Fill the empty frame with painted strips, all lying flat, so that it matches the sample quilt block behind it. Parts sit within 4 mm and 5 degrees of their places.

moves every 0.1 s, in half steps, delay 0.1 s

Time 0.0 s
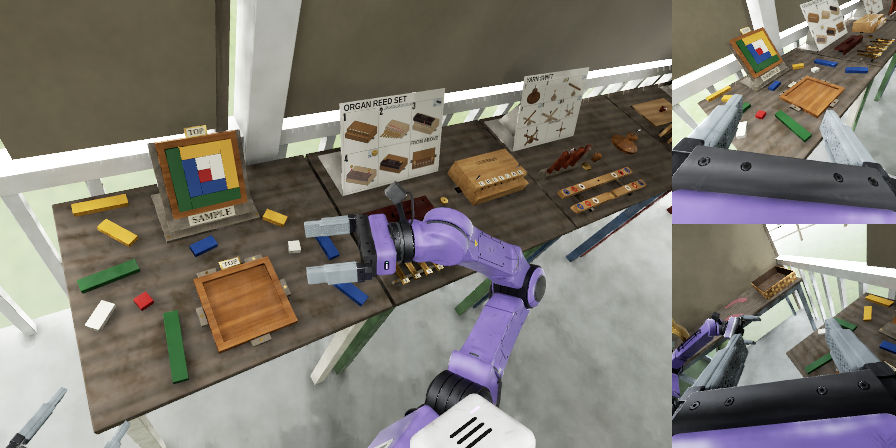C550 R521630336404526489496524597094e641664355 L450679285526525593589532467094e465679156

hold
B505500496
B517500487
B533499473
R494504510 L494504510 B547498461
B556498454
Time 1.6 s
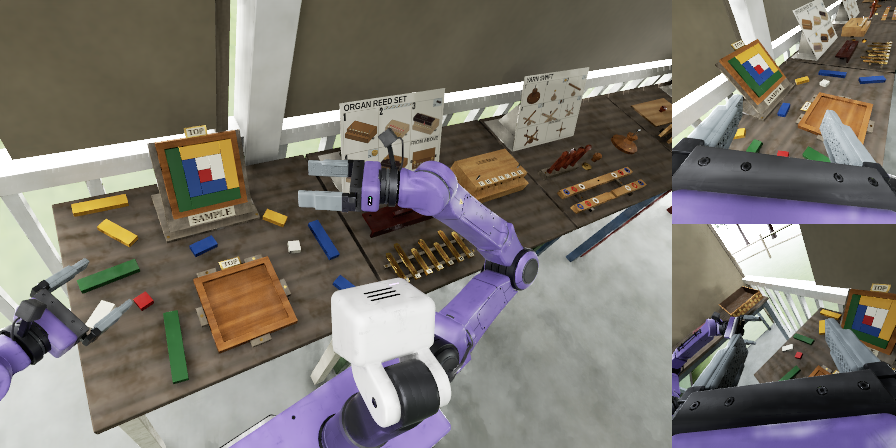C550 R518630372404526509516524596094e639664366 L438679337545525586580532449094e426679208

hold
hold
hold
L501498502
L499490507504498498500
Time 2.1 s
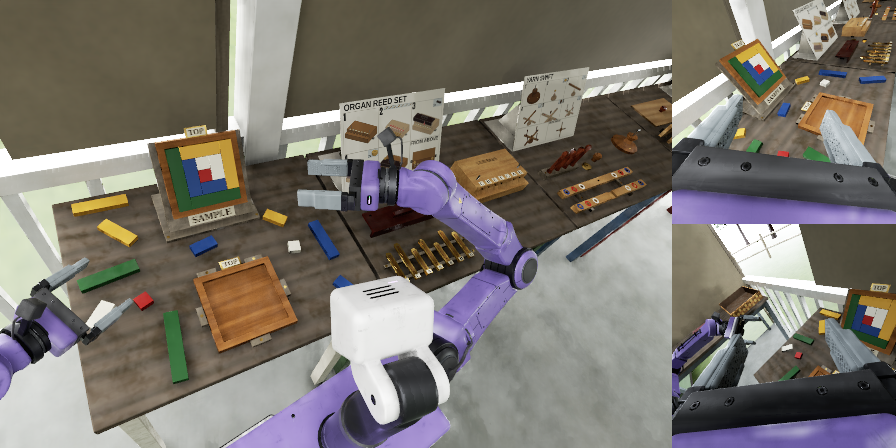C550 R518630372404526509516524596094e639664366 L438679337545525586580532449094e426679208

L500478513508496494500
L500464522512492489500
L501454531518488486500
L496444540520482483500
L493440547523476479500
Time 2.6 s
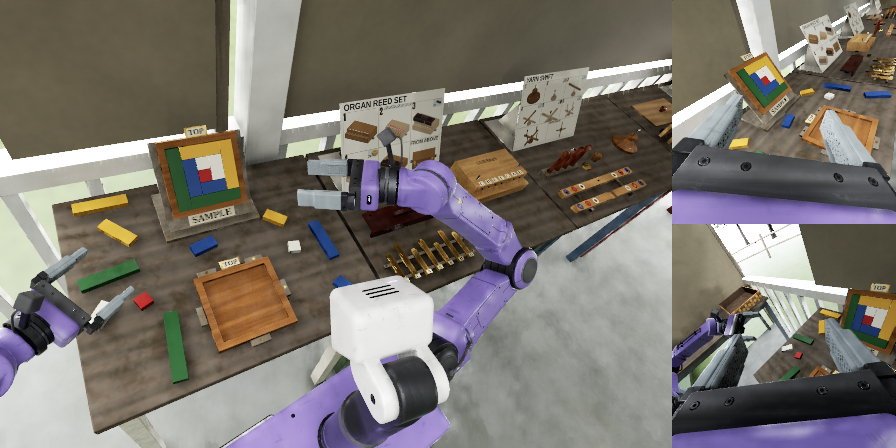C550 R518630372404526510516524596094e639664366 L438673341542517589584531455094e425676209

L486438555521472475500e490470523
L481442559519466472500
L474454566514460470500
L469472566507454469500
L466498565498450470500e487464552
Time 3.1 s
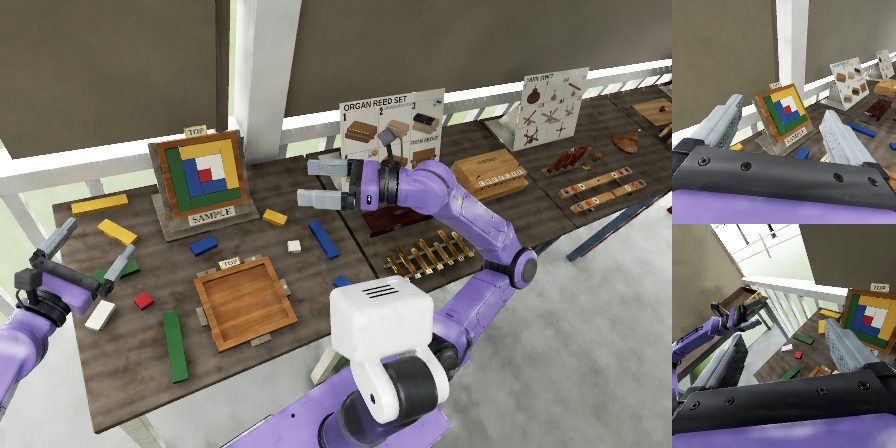C550 R518630373404526510516524596094e639664366 L434661353522498597596519478094e423669215

L469528561486446469500e485470558
L474562554474446468500e485476566
L485594544459448469500e484482569
L501622529448452469500e485490575
L521644509436458473500e487496579
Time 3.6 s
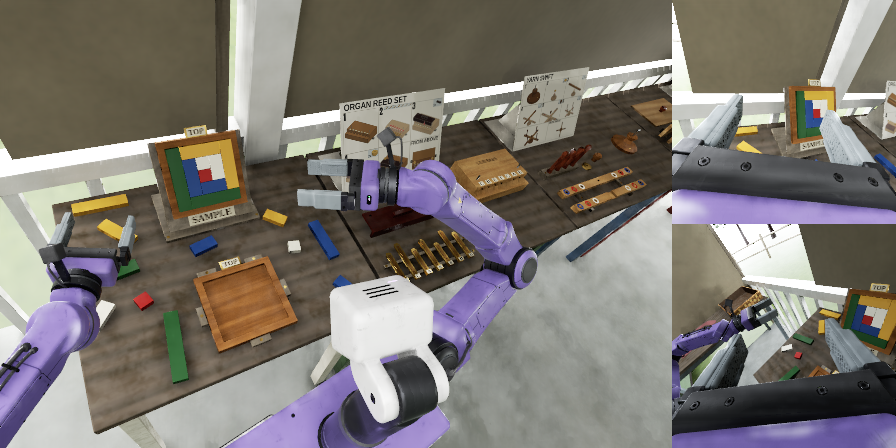C550 R518630373404526510516524596094e639664366 L429670365487511598599497514094e420663227

L541658488427466473500e491498577
L559660467422474476500e492504574
L574654448420482476500e494508571
L585640430418490477500e496516570
L592622420422496480500e497518563
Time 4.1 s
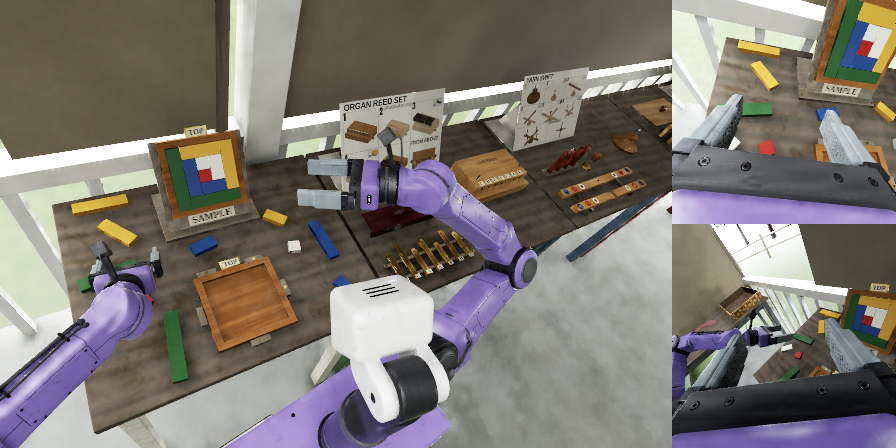C550 R518630373404526510516524596094e639664366 L439701361474561575593493537094e418663242

L590600417429502481500e499518555
L584580420436506482500e500518547
L572560426446506483500e502514538
L558542438457506487500e502512530
L540526456470506491500e502510521
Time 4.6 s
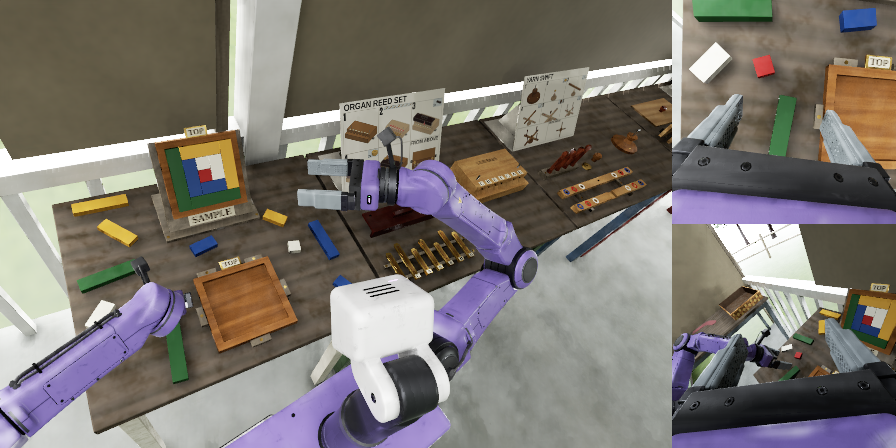C550 R518630373404526509516524596094e640664366 L456720344485591539593499537094e417667252

L523514475482504496500
L510506488492502497500
L503502496
hold
hold
L500516500500500500460
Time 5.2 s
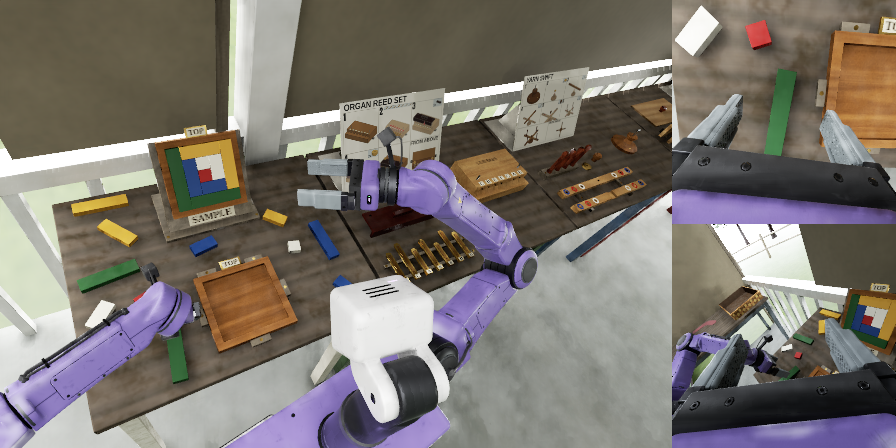C550 R518630373404526509516524596094e639664366 L460723340489595530593500536094e418668255

L500536500500500500460
L500564500500500500460
L501582502500500500484
L501584502
L501576502
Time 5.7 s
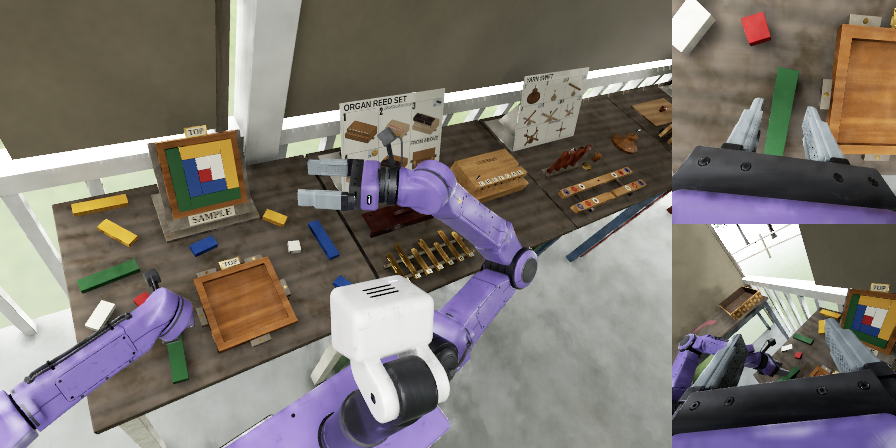C550 R518630373404526509516524596094e639664366 L460729340489595530593500536048e417671256

L500558500
L500540500
L500524500
L500510500500500500460
L500504500500500500460
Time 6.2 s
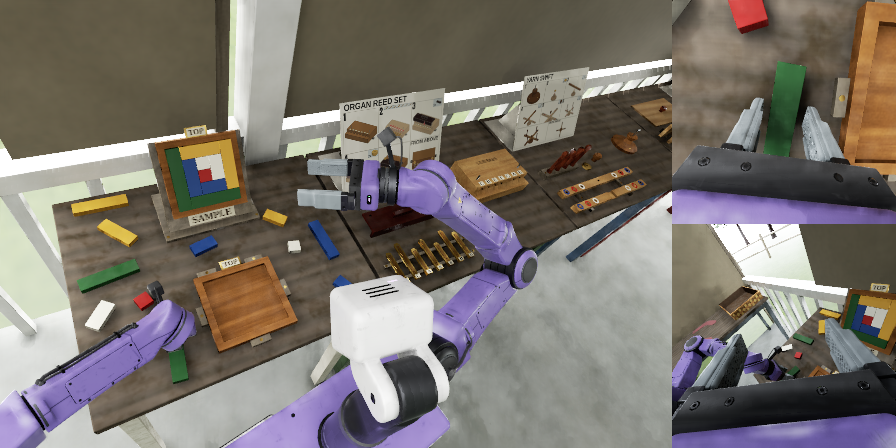C550 R518630373404526509516524596094e639664366 L460743340489595529593500535048e417676258

L500500500500500500460
L500500500500500500490
L500496500500500500490
L500480500500500500490
L505456504
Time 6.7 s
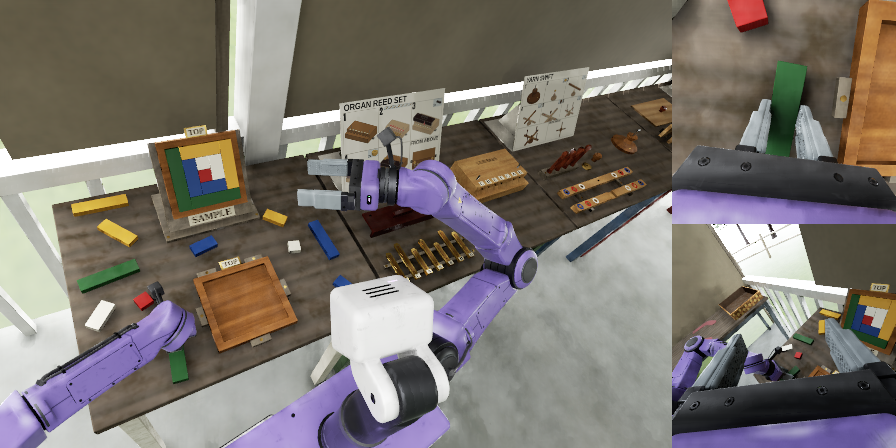C550 R518630373404526509516524596094e639664366 L460743340489595529593500535032e417676258

L522430525500496500500
L545418551500492500500
L573436584500488500500
L591464606500486500500e555486639
L594504606500486500500e563504637
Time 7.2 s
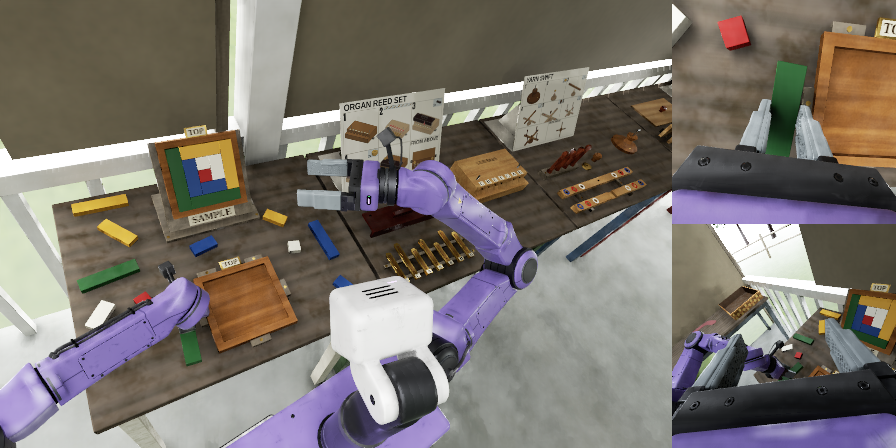C550 R518630372404526510516524596094e639664366 L467730349487595529592500540032e420670266

L581532591500488500500
L555546562502490499500
L531546533
L511532512
L502518504
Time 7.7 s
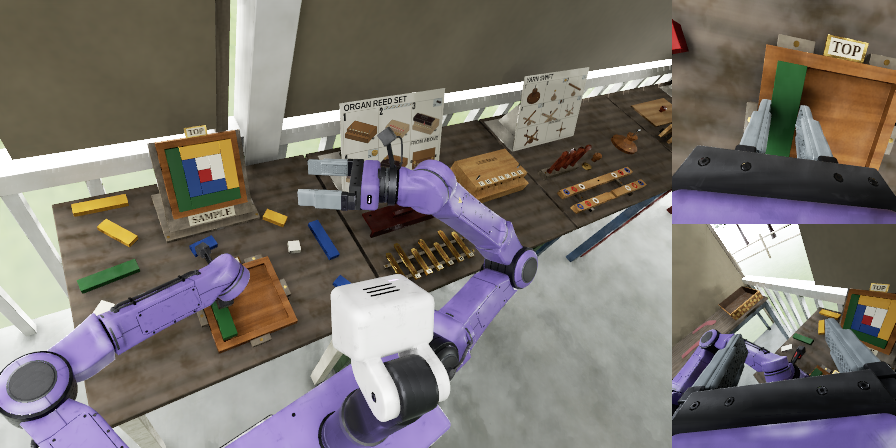C550 R518630373404526510516524596094e639664366 L481736364485595527589500547032e431672288

hold
hold
hold
hold
L500502500497498499500
L501504502494498497500
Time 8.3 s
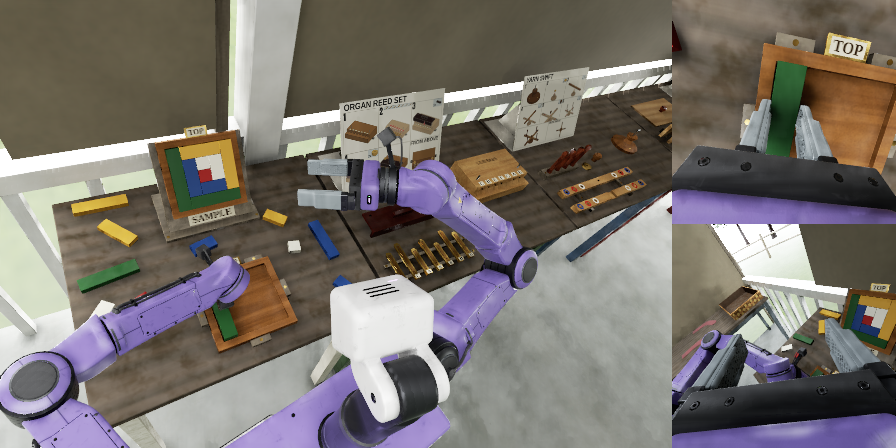C550 R518630373404526509516524596094e640664366 L481738364486595528589500547032e431674289

L501506502492498497500
L501506502
L499508503
L497510504
L496510502503500501500
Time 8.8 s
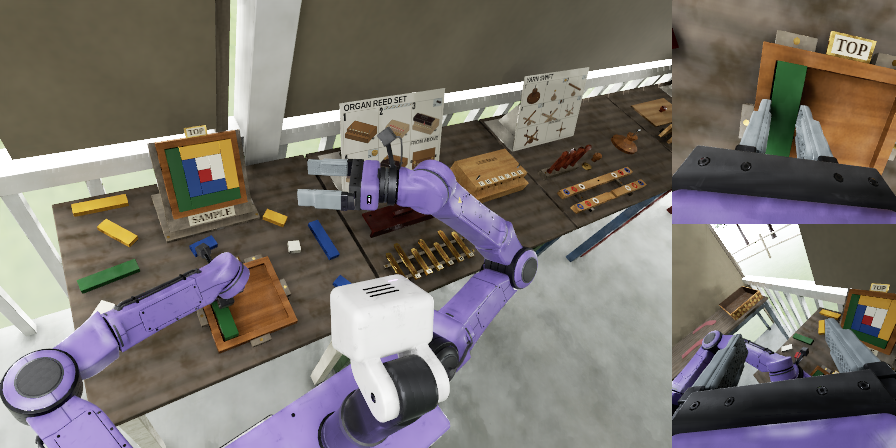C550 R518630373404526509516524596094e640664366 L481739365486596524588500548032e432674290

L498508501505500502500
L499508498508500503500
L498506496
L498506496504500503500
L499504498501500502510
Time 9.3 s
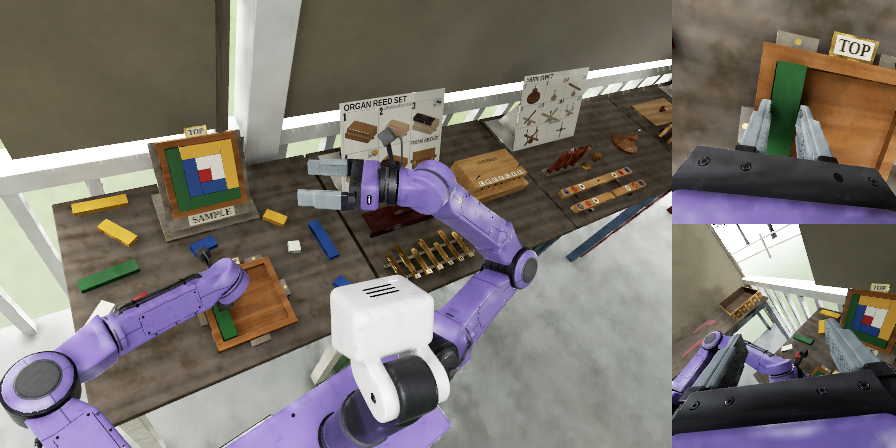C550 R518630373404526509516524596094e640664366 L480741365485595528588500547032e431675289

L499502498500500500508
L500500500500500500500
hold
L500500500
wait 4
L498482501500506500500
L492466502500512500509
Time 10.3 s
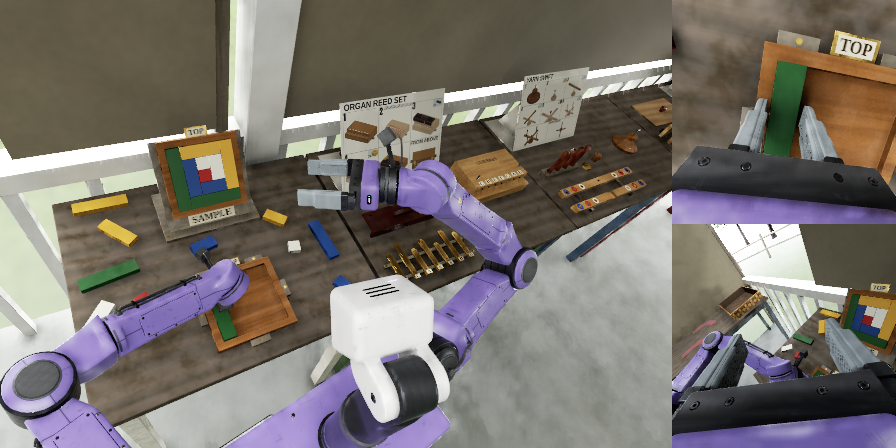C550 R518630373404526509516524596094e640664366 L480741364485595528588500547040e431675289

L466452509500530500500
L438452515503548501500
L411462520503562501500
L396474521503566501500
L389484522502568499500
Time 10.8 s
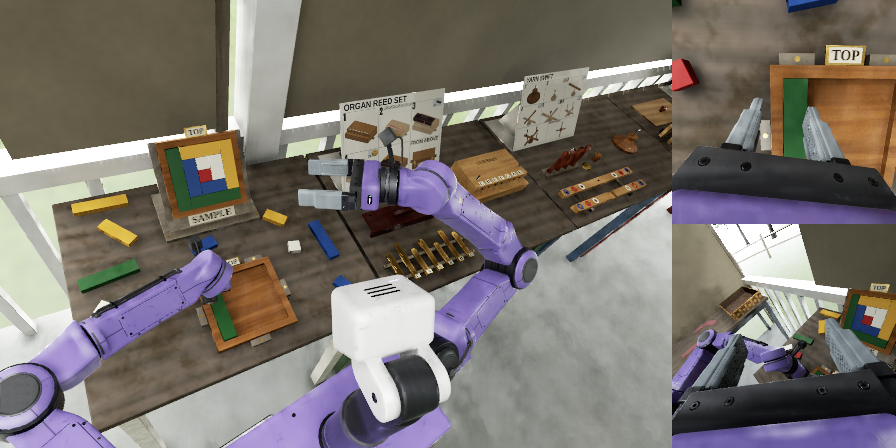C550 R518630373404526509516524596094e640664366 L472733366491595531597500526049e427672282

L389492522502568499500
L391496521502570499500
L391498521504568500500
L390500519504570500500
L390502519504568500500
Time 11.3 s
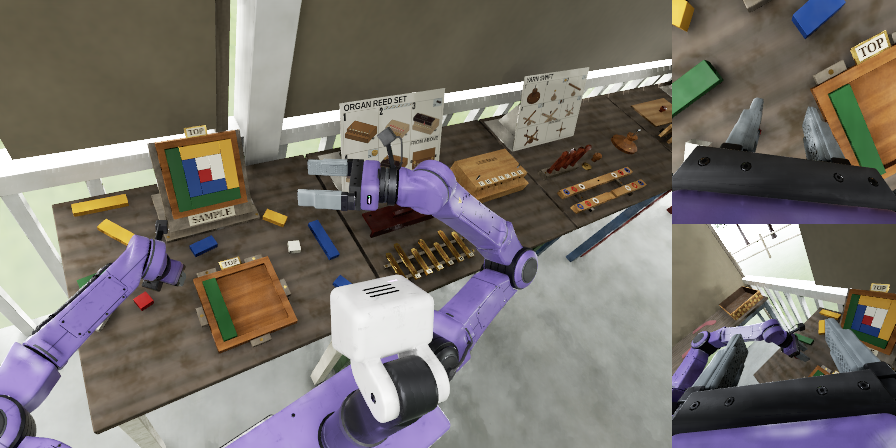C550 R518630373404526509516524596094e640664366 L450731371508594533598500478049e422674272

L389502517502570499500
L389502517502568499500
L394506517502566499500
L402510515502562499500
L424514510503550501500
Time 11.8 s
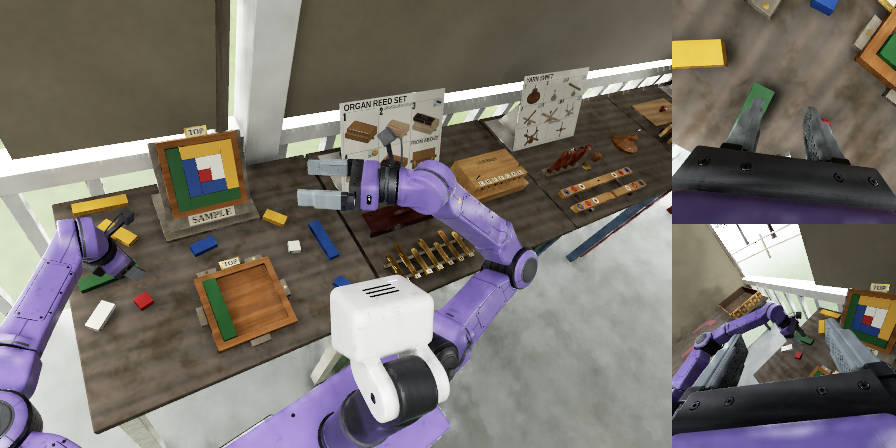C550 R518630373404526510516524596094e640664366 L429732374522594527579499439049e423675276

L447514507503538501500
L472512503503522501500
L487506500
hold
hold
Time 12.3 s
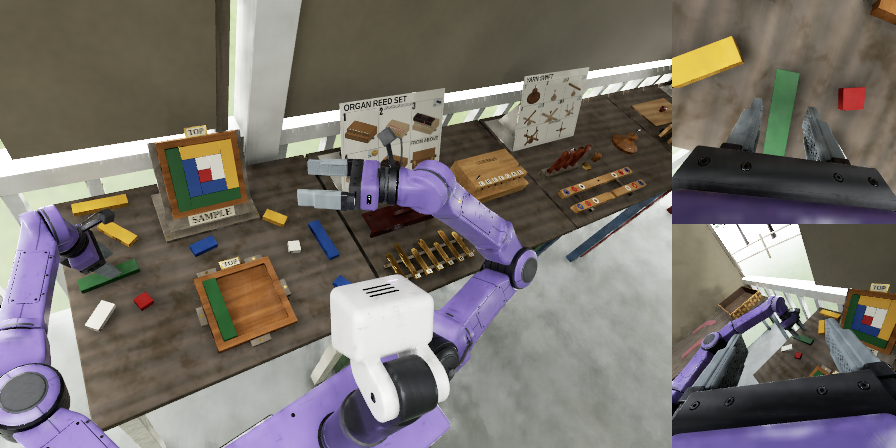C550 R518630373404526510516524596094e640664366 L417734376530593521557500418049e428677285

hold
hold
L500512500
L498526501
L500540500
L500544500
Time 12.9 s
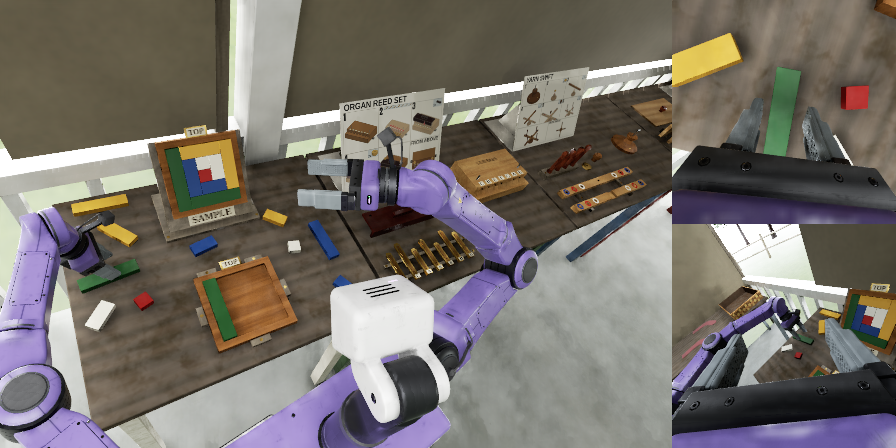C550 R518630373404526509516524596094e640664366 L416737375530593521557500418049e428678285

L500538500
L500528500
L500516500
L500508500500500500460
L500502500500500500460
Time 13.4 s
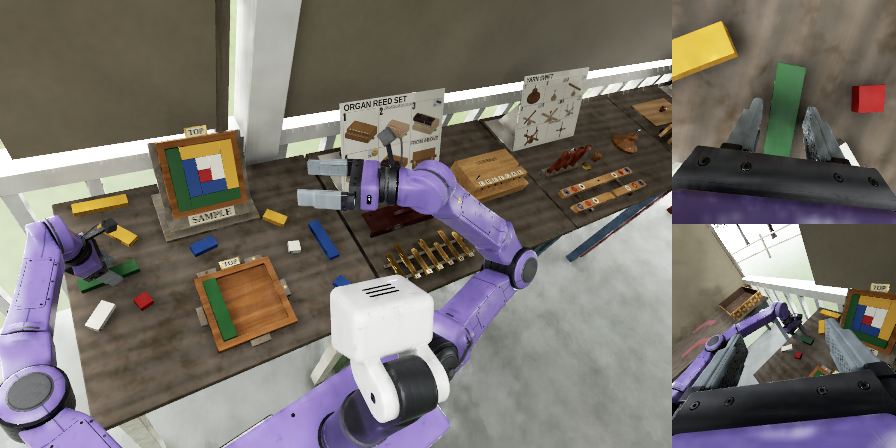C550 R518630373404526509516524596094e640664366 L416743376530593521557500418049e429681286

L500500500500500500460
hold
hold
L499500498500500500467
L499496498
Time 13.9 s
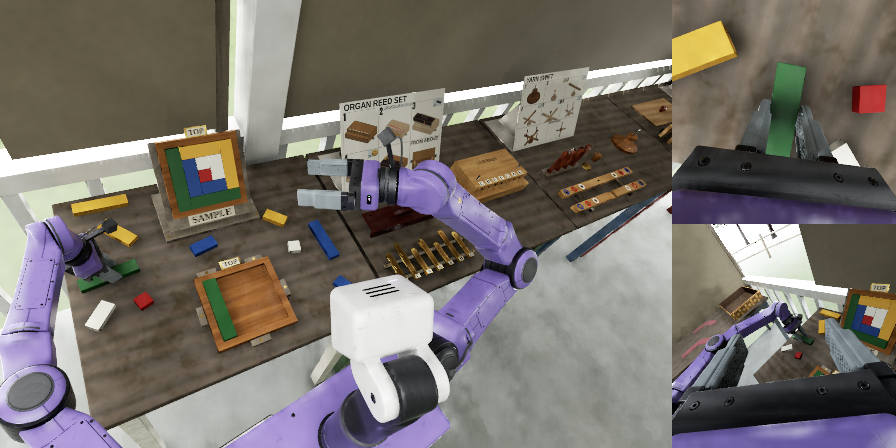C550 R518630373404526509516524596094e640664366 L416743376530593521557500418032e429682286

L500480500
L506460499
L533438494
L567426485500502500500
L607436476500504500500
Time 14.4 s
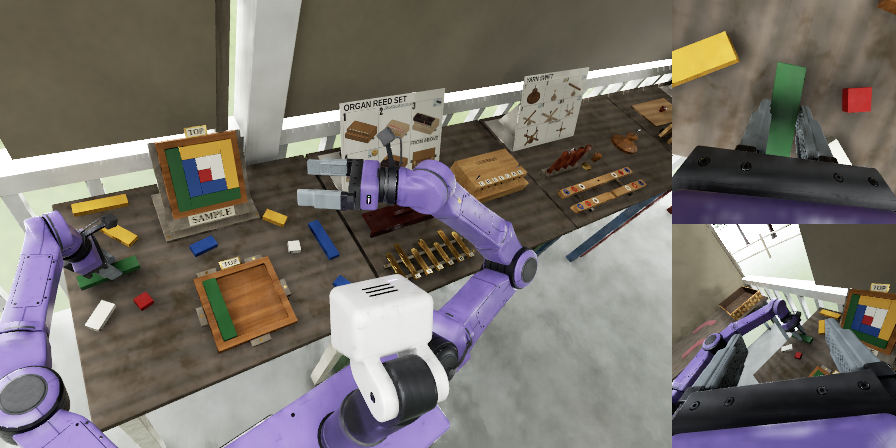C550 R518630373404526509516524596094e640664366 L419737375530593521557500418032e428679284

L633452469500506500500e473482453
L651474466499506498500
L660488466499506498500
L662496465499506498500
L664498464499506498500
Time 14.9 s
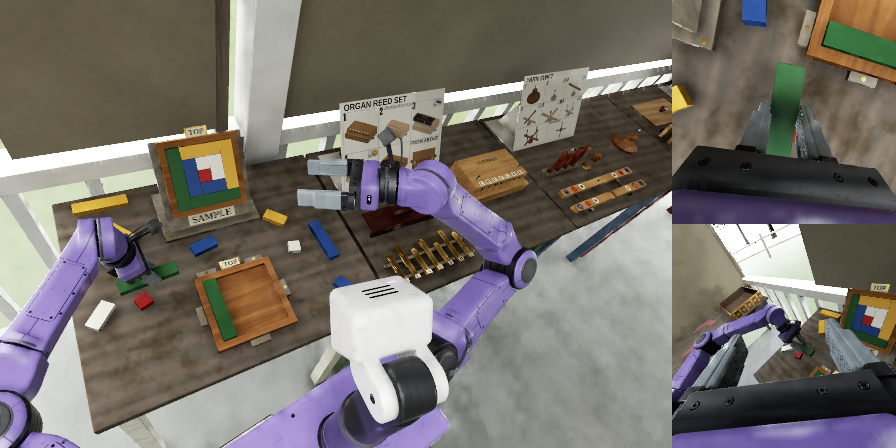C550 R518630373404526509516524596094e639664366 L443729370530593520555501416032e423675275

L664498464499506498500
L662500465499506498500
L662500465499508498500
L662500465
L662502465500506500500
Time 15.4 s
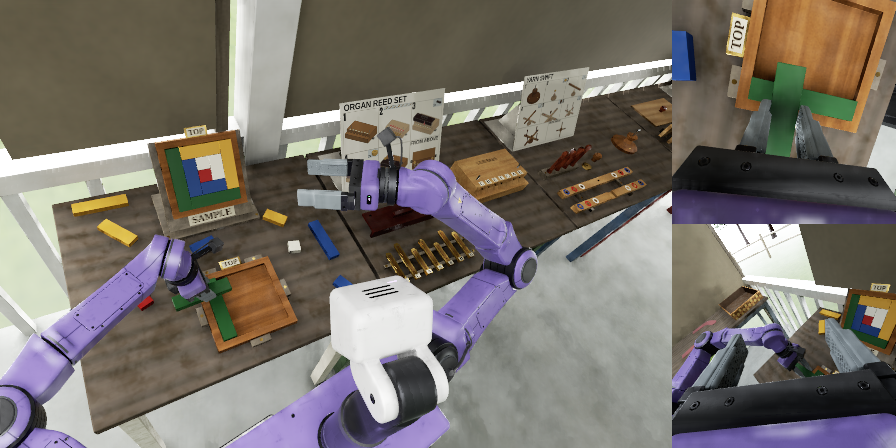C550 R518630373404526509516524596094e639664366 L479729362531593518551500414032e424674277

L658508465500506500500
L642518469
L621526473501506497500
L585534480
L553534488
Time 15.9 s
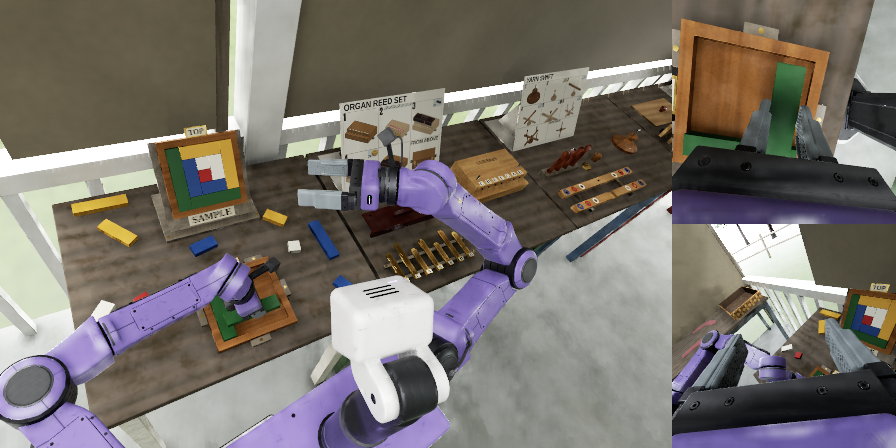C550 R518630373404526509516524596094e639664366 L509732356531593517548500412032e430674288

L524526494
hold
hold
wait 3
L498502501
L498506501
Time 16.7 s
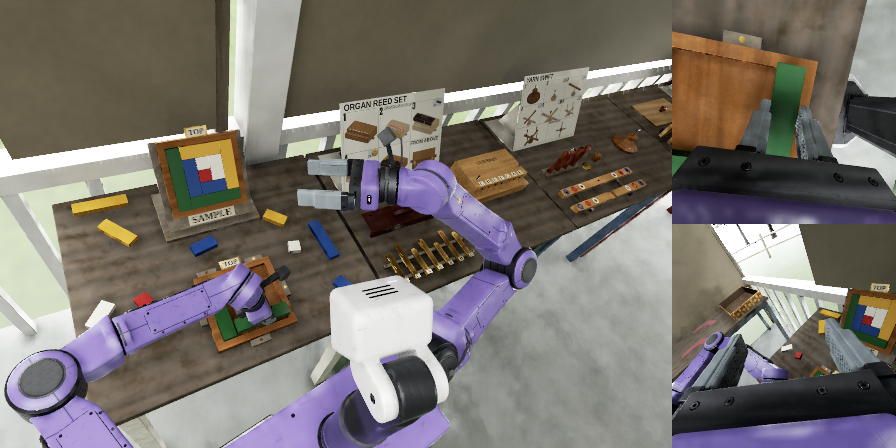C550 R518630373404526509516524596094e639664366 L513736355532593517547500412032e432677291

L498510501
L499512498
L497512499
L496512497
L496512497
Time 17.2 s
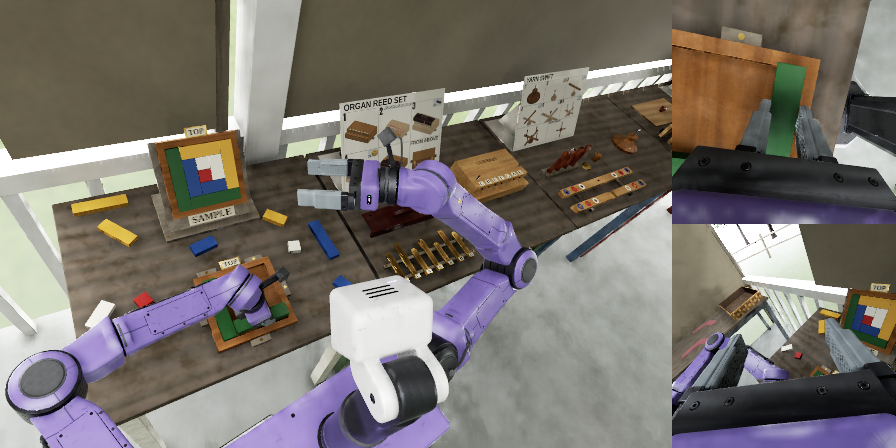C550 R518630373404526509516524596094e639664366 L513738355532593517547500412032e432678291

L501512497e499512503
L503514496e501512502
L504512498e500508500
Le500504500
L502504499500500500510
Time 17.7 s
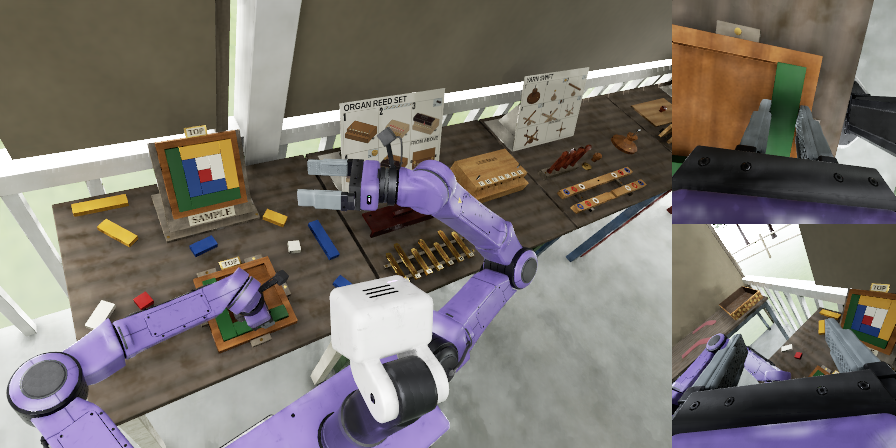C550 R518630373404526509516524596094e639664366 L513741355532593517547500412032e432679291

L500502500500500500508
hold
hold
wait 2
L499486498
L499468498
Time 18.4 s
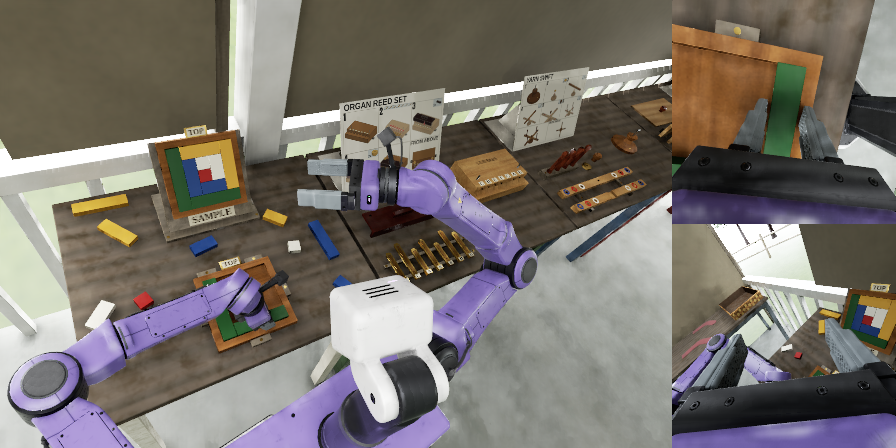C550 R518630373404526509516524596094e639664366 L513741355532593517547500412040e432680291

L500440500
L500420500
L502410499
L502416499
L502432499
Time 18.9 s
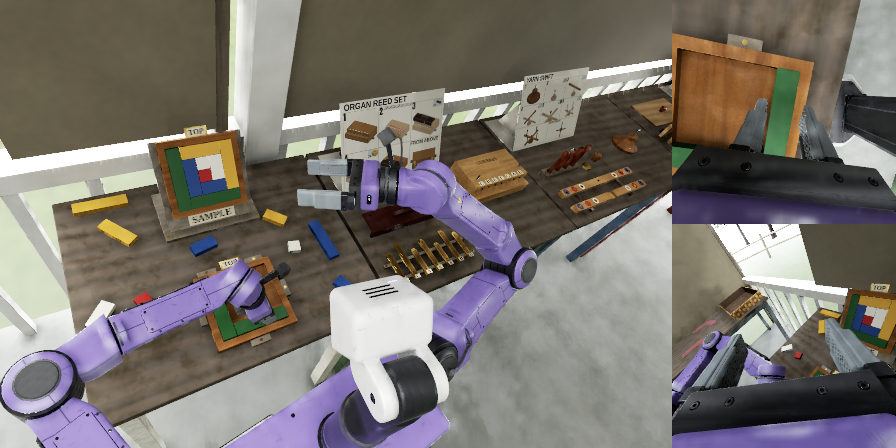C550 R518630373404526509516524596094e639664366 L513730355532593518547500412040e432674290

L500452500
L500472500
L500488500
hold
hold
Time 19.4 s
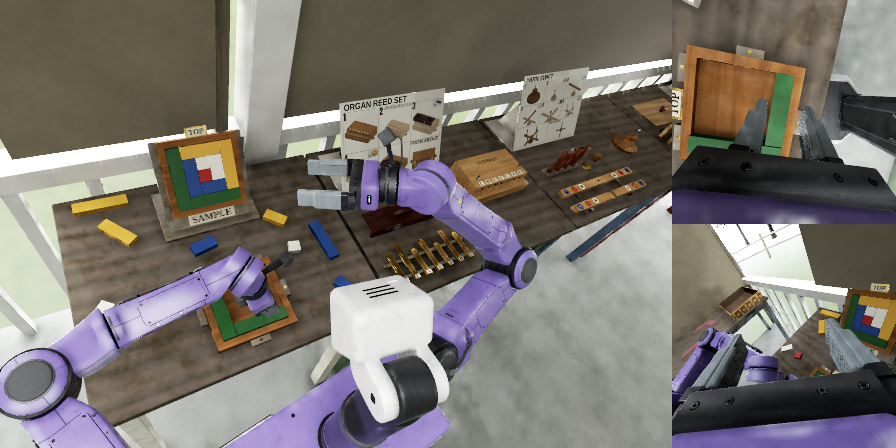C550 R518630373404526509516524596094e639664366 L513720354532593517547500412040e432669289

B501500499
B508500490
B522499474
B538498453
R498504513 L498504510498502501500 B550497437
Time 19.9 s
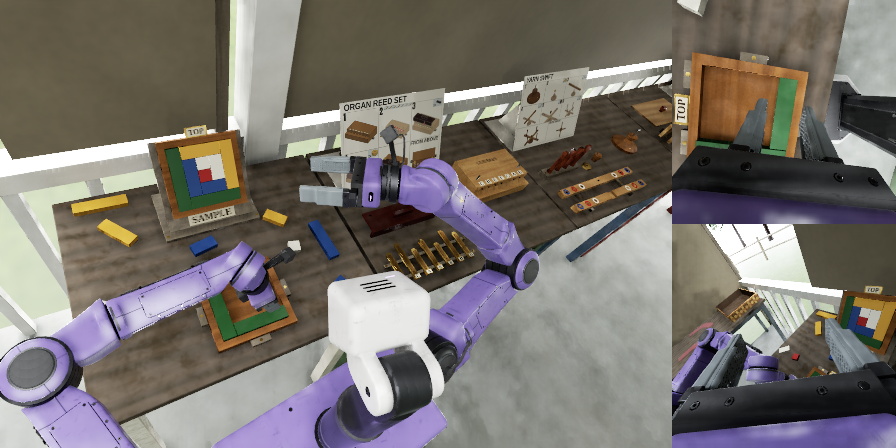C550 R519630376404526513520524595094e640664367 L514719359533593517544501410040e431669295

B556496430
B558496429
R505500497 B554496434
B544497446
B530498463
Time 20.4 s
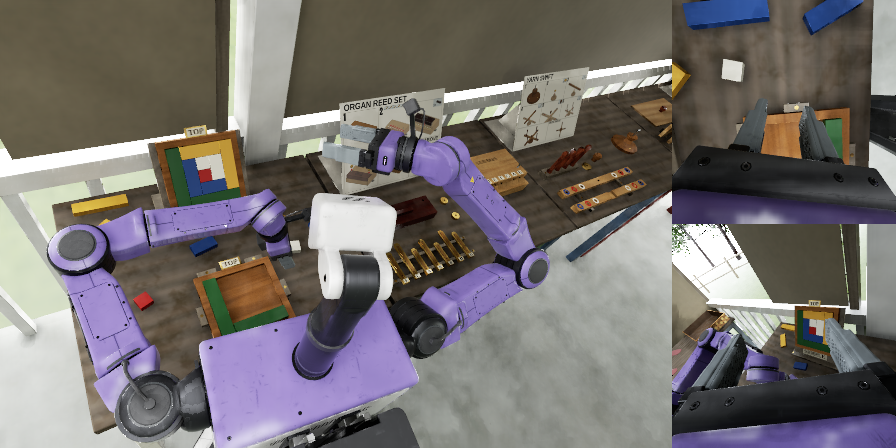C550 R532630406410526534541525588094e647664367 L523720390535593508521500402040e428669344

R499498494 B514499484
hold
L498496492502498499500
hold
hold
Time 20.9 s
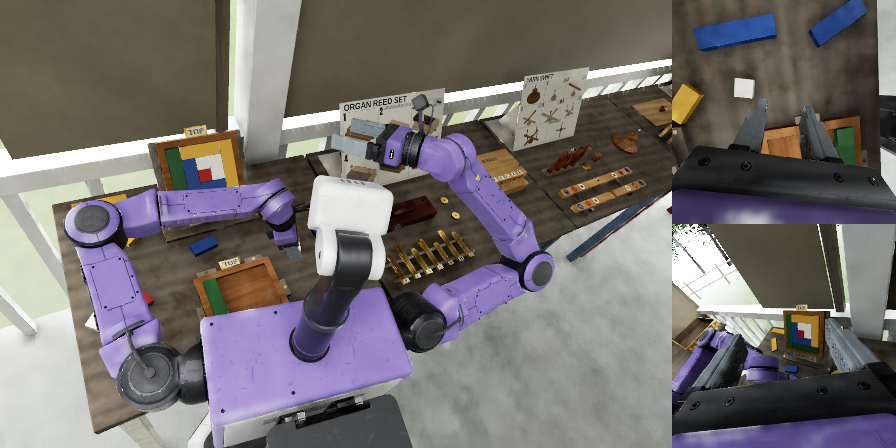C550 R536630410411526539545524586094e649664367 L526719394536593507517500401040e429669358

hold
R500500500
hold
hold
hold
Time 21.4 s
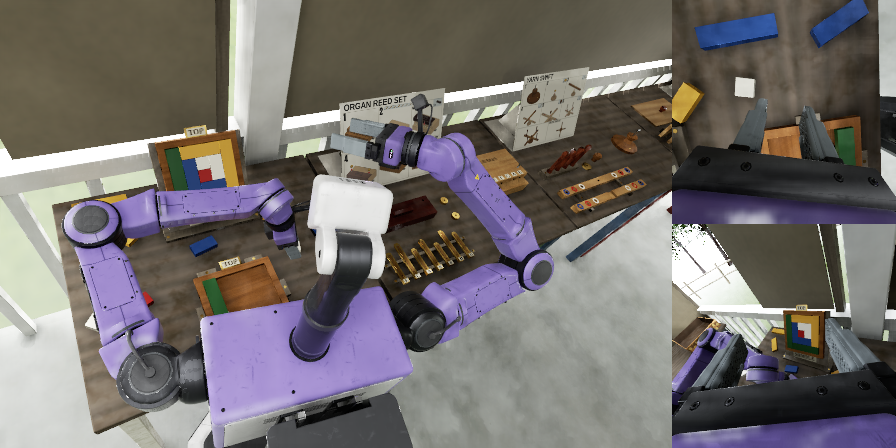C550 R535630410411526539545524586094e649664367 L525720395536593507518500402040e429669358

hold
hold
hold
L478502500500492500509 B500500500
L454504499500480500500
L422506502500460500500
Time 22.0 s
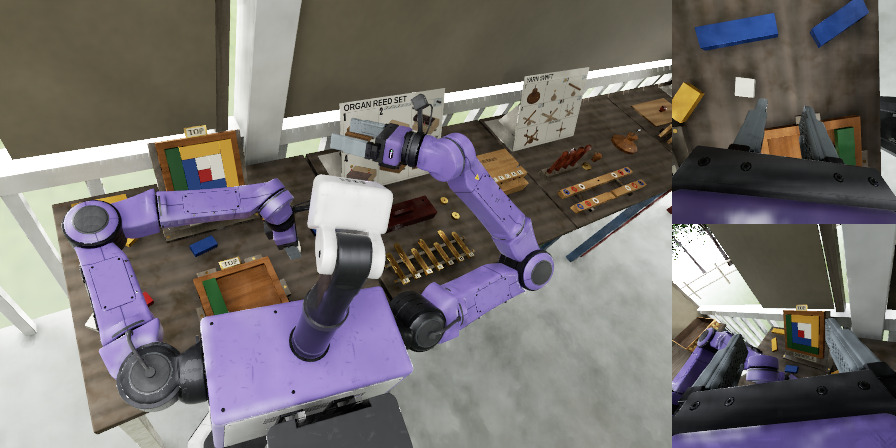C550 R535630410411526539545524586094e649664367 L525720395536593507518500402045e428669357

L403506501500442500500
L391508503500430500500
L388508502500426500500
L386510503498424501500
L384510502498424501500
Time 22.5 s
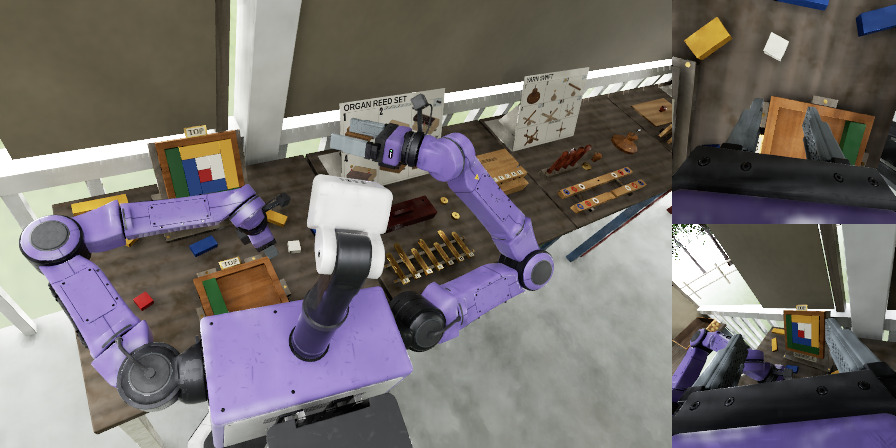C550 R535630410411526538545524586094e649664367 L506721395531593520554500416049e415669346

L384510502498424501500
L383510500501424502500
L382510499501424502500
L382510499499424503500
L382510499498424501500e471510436
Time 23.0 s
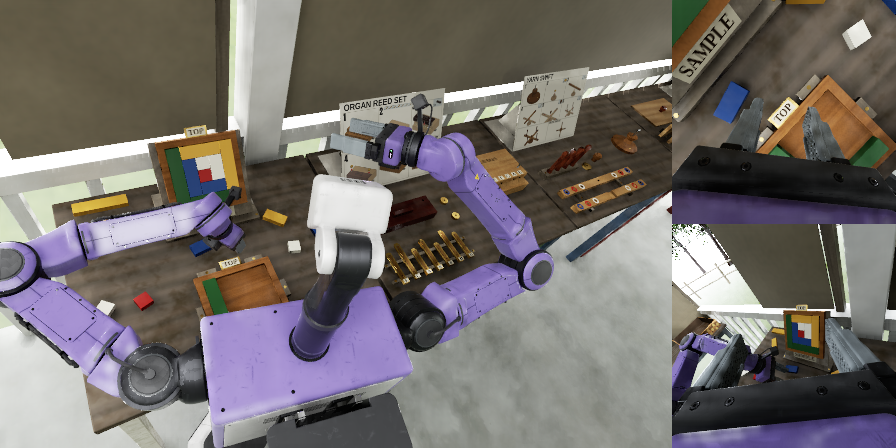C550 R535630410411526538545524586094e649664367 L485723395518593532587500450049e404670330

L382508499498422501500e477512442
L381510497498422501500
L380510495498422501500
L380510495499424503500
L381508497501424502500
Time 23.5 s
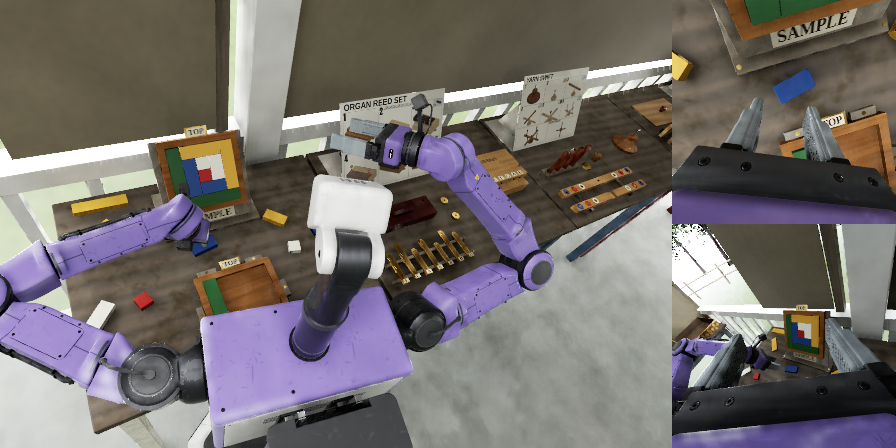C550 R535630410411526538545524586094e649664367 L458725394498593536600499508049e399672317

L382508503501424502500
L382510508498422501500
L383510514498422501500
L384510520498422501500
L389510529499424503500
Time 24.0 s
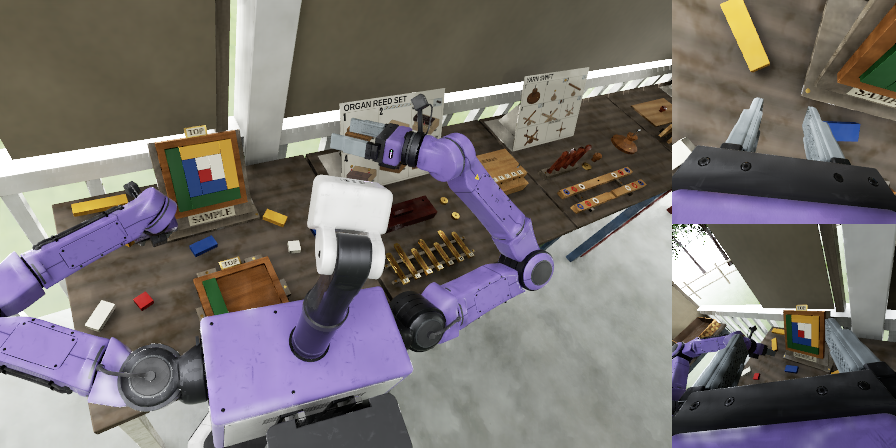C550 R535630410411526539545524586094e649664367 L434727395480593529581499558049e397673310

L393508538499424503500
L400510546498424501500
L404508555500424500500
L411508563500424500500e524504576
L418508568501424502500
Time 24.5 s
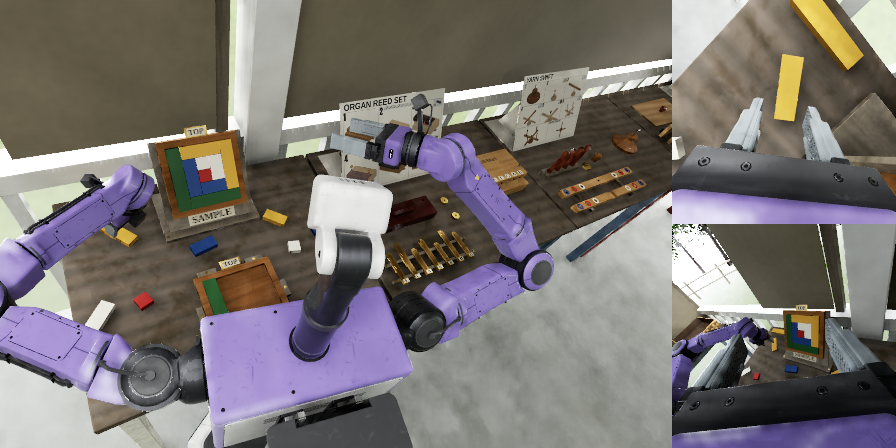C550 R535630410411526539545524586094e649664367 L413729402468594514539500592049e399672317

L424508574501424502500
L428512574501424502500
L429512576501424502500
L434516573501426502500
L446518560501438502500
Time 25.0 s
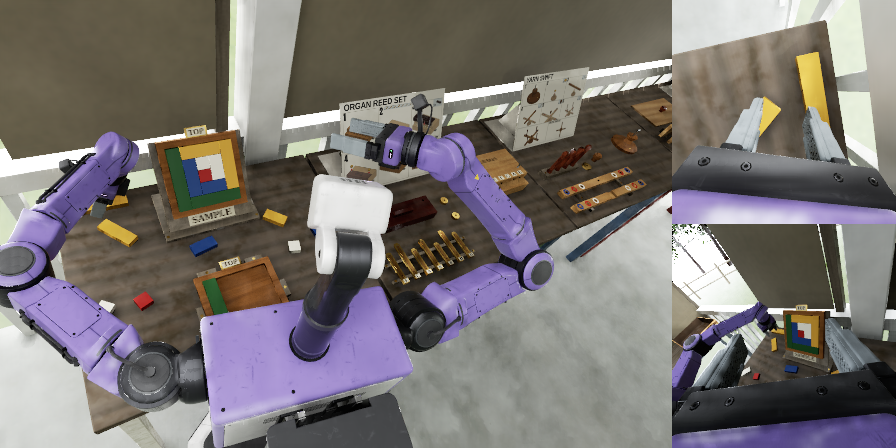C550 R535630410411526539545524586094e649664367 L396731416465594495486500599049e407673336

L462522545501452502500
L480516526501472502500
hold
hold
hold
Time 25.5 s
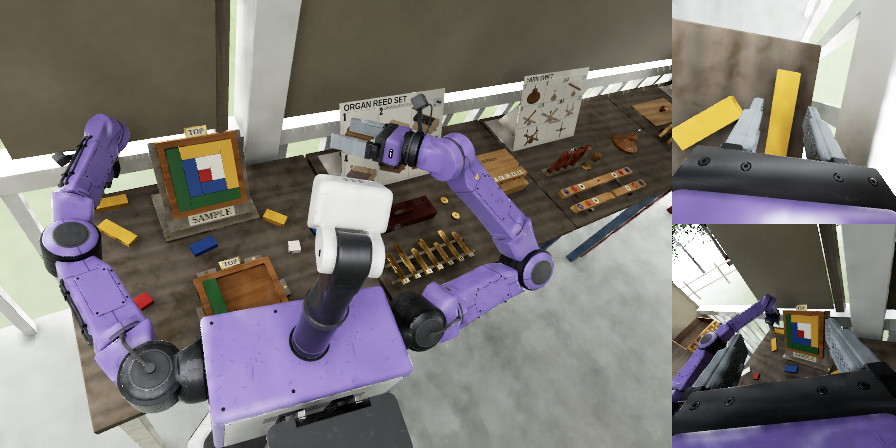C550 R535630411411526539545524586094e649664367 L388734425468593484456501590049e419677351

hold
hold
L501512502
L503526501
L503540501
L503544501501498497500
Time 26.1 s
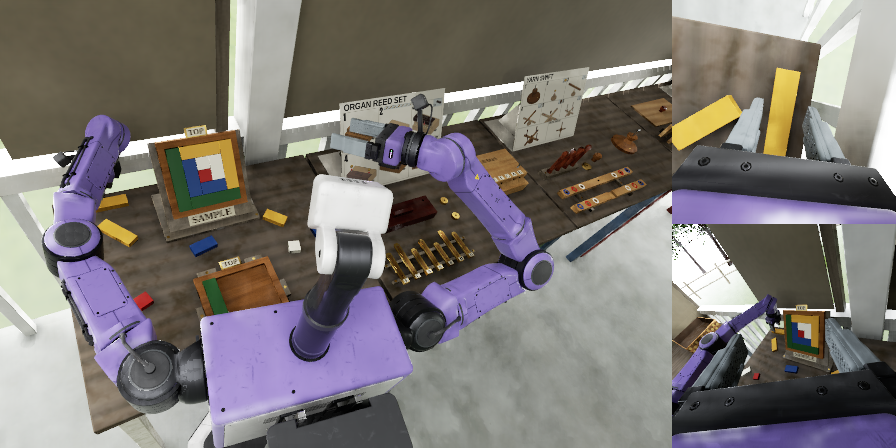C550 R535630410411526539545524586094e649664367 L388736425468593484455500589049e419678351

L500538500
L500528500
L500516500500500500500
L500508500501502502460
L500502500501502502460
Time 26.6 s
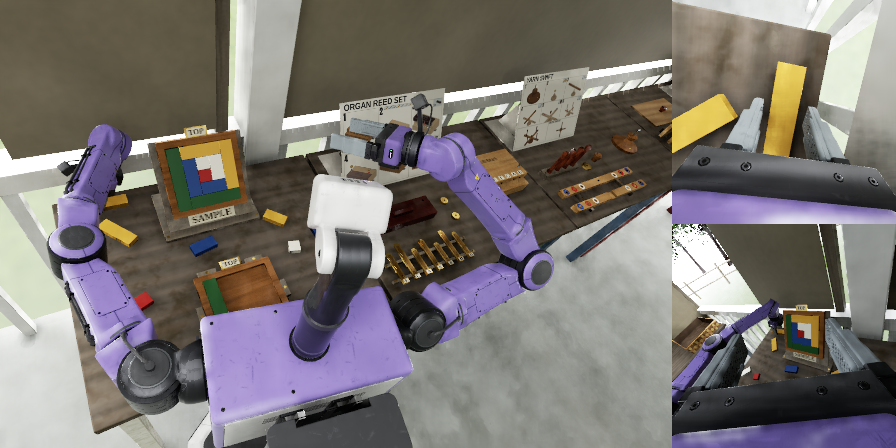C550 R535630410411526539545524586094e649664367 L389743425469594484454500589049e420681352

L499500498500500500462
hold
L500496500
L500480500
L505456497500502500500
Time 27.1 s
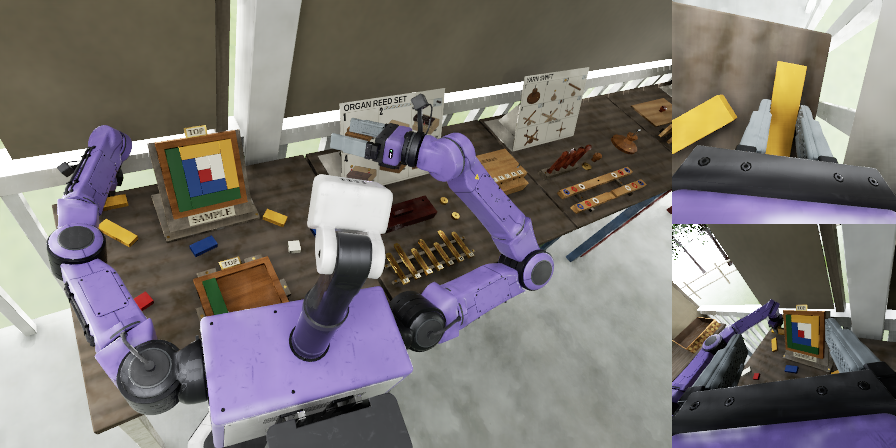C550 R535630410411526539545524586094e649664367 L389743425469594484455500589032e420681352

L522434477500514500500
L547422453500528500500
L574436421500542500500
L597456397499548498500
L615480388497552499500
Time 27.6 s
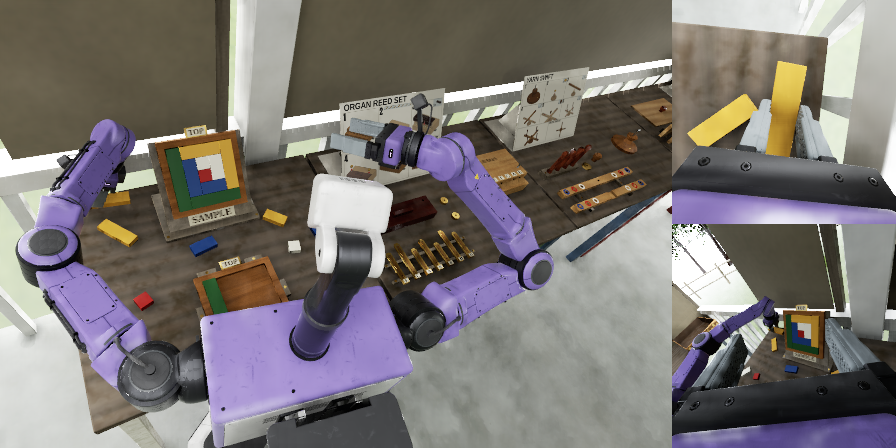C550 R535630411411526538545525586094e649664367 L393733422467593487463499593032e411674342

L629494392497554499500e451494406
L639500404497556499500e468504435
L649502418497556499500e480506458
L656500432497556499500e497496490
L662502442497554499500e509492518
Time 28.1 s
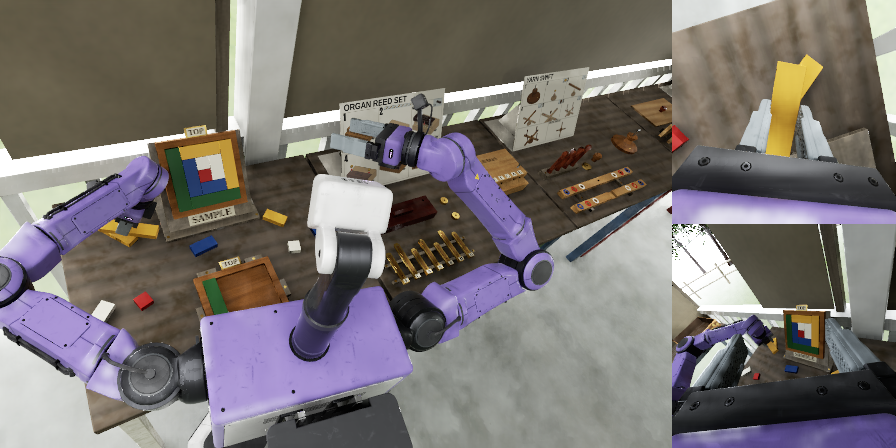C550 R535630410411526538545524586094e649664367 L420729399464593502504499600032e401672324

L666500454497554499500e519492540
L670500463497556499500
L673500468499556498500
L674502470499556498500
L674502470499556498500
